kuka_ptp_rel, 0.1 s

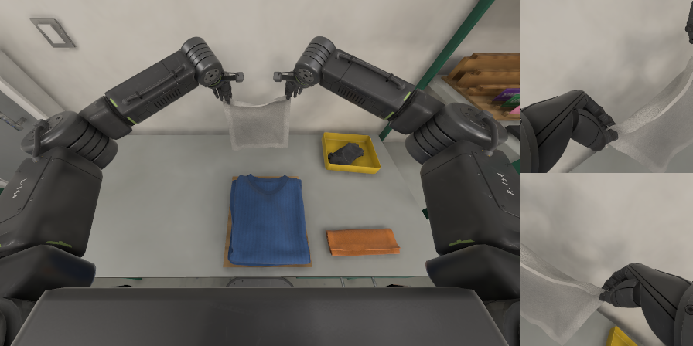R joints 86 30 -78 83 51 -70 58, 671 -98 494, 14 7 -99, 99 0 14, 2, tips 14 45 103, 17 59 105, 4 61 105, -11 55 102, -23 57 91. L joints 82 30 -73 84 48 -72 56, 670 104 494, 14 -7 -99, -99 -1 -14, 0, tips 13 -26 104, 18 -39 104, 3 -39 106, -11 -38 102, -23 -40 91. Torso joints 803. Base. Head 0 54. Camera 128 0 824, 58 0 -82, 0 -100 0

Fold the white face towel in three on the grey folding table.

R: GRIP(0.0)
L: GRIP(0.0)
